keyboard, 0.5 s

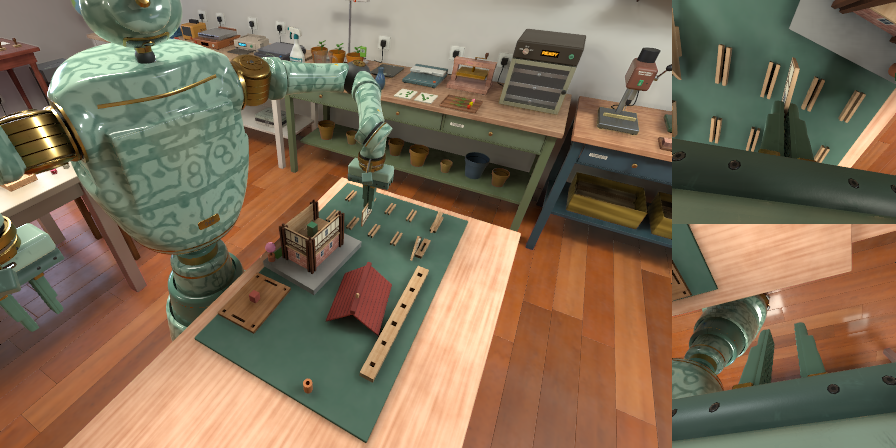R -416 433 319, -1 100 1, -50 0 -86, 24. L 94 607 817, 1 100 -1, -91 1 41, 3. Base. Camera 710, 0 64 77, 100 -1 0

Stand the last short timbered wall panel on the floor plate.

L> a56 r87 s26 q36 x3
